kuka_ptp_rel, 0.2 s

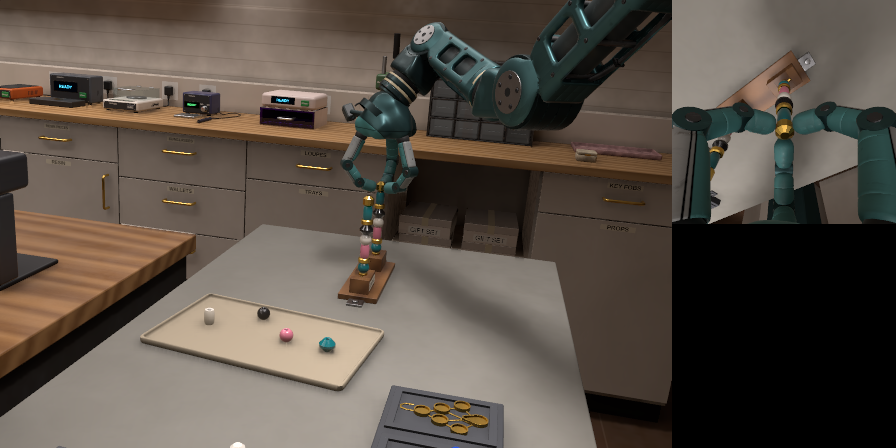R joints 63 40 66 39 -96 109, 374 -437 1019, -1 0 -100, -96 -26 1, 18, tips 0 -17 136, 15 9 136, -15 9 135. Torso joints 811. Camera 377 664 1265, 6 -96 -27, -99 -8 6

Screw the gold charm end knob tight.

PTP_REL {A1 -0.20, A2 6.43, A3 -13.04, A4 0.37, A5 -9.23, A6 -22.09}
GRIP(19.7)
SET_index({index_x 0.7, index_y 0.0, index_z 1.1})
SET_middle({middle_x -0.6, middle_y -0.1, middle_z 1.1})
